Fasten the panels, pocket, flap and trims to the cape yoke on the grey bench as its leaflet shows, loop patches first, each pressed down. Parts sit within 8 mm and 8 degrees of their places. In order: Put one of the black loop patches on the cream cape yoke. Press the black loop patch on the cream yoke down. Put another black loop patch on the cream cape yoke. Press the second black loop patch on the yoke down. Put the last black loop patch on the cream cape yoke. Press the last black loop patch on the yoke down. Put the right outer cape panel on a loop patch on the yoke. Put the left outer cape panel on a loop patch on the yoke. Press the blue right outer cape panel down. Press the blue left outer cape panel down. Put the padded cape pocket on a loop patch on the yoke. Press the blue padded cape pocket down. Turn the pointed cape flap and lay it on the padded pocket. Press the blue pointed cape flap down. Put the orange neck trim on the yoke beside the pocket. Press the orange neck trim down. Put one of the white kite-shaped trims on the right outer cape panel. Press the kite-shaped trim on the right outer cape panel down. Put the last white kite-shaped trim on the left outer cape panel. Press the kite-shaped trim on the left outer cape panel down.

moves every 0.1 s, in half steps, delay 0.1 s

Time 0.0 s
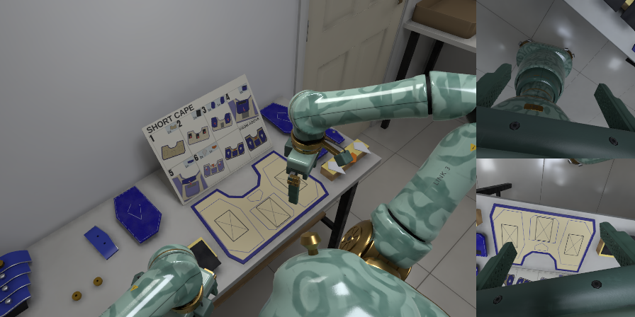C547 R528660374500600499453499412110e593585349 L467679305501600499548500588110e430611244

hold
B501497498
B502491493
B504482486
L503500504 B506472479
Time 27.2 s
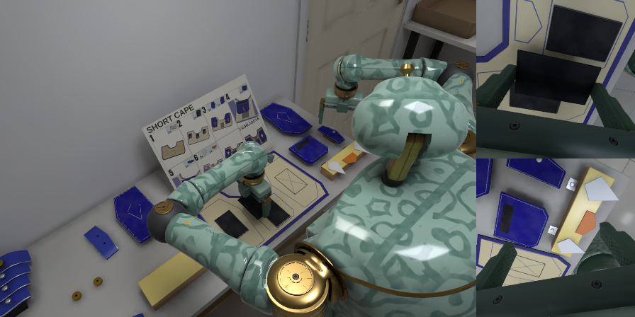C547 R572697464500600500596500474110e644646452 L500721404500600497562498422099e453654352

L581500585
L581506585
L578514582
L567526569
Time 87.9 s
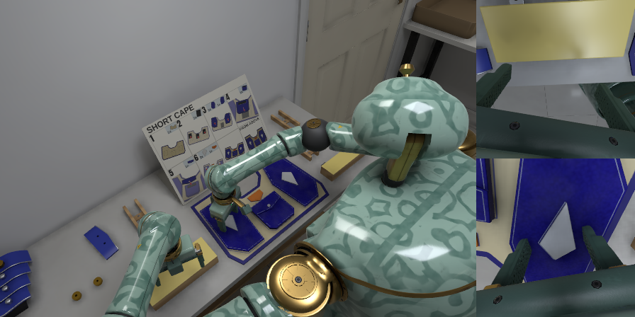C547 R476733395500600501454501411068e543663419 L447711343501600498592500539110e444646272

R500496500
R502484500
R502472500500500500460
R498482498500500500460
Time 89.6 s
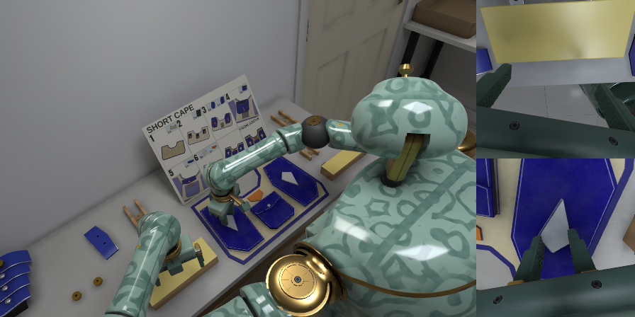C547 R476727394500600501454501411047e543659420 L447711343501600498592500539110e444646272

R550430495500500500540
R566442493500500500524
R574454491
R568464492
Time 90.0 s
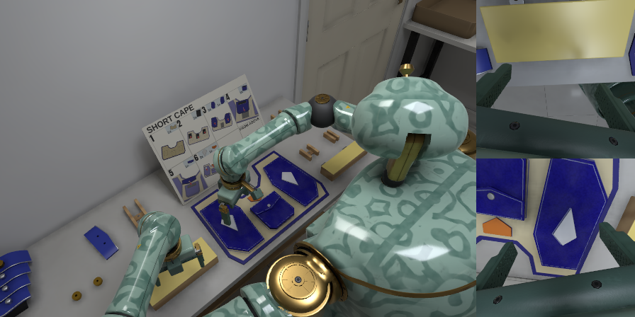C547 R487712393499600501454500411110e549649431 L447711343501600498592500539110e444646272

R556474494
R540482494
R526488498
R514494498
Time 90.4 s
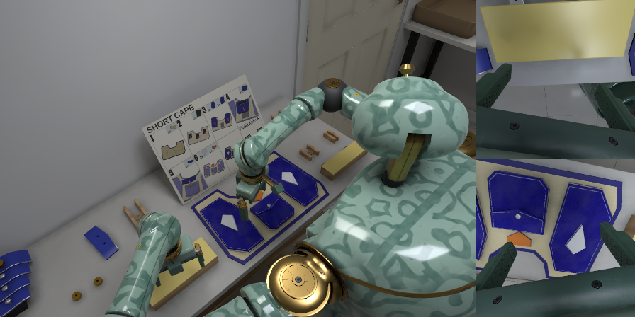C547 R499705392499600501454500411110e556643438 L447711343501600498592500539110e444646272

hold
hold
hold
hold
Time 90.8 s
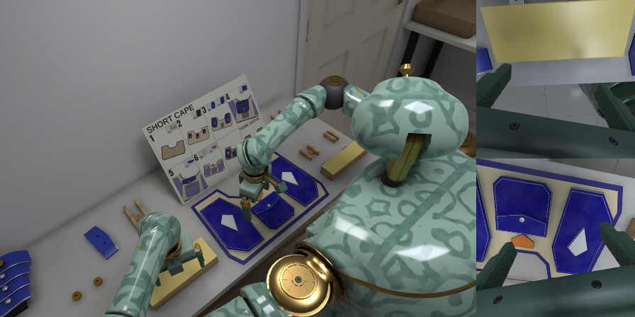C547 R500705392500600501454500411110e556642438 L447711343501600498592500539110e444646272

hold
hold
hold
hold
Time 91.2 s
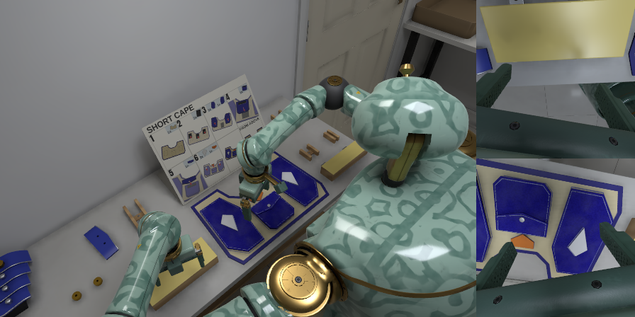C547 R500705392500600501454501411110e556642438 L447711343501600498592500539110e444646272

hold
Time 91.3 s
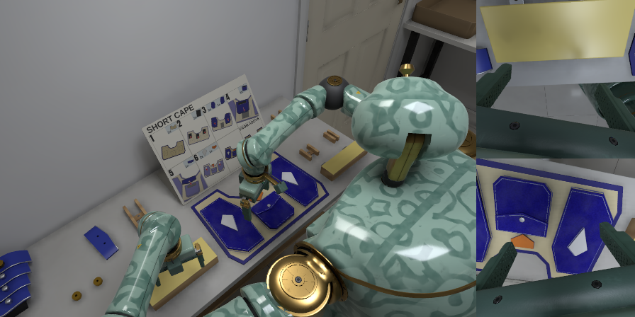C547 R500705392500600501454501411110e556642438 L447711343501600498592500539110e444646272

hold
hold
R502498500
done
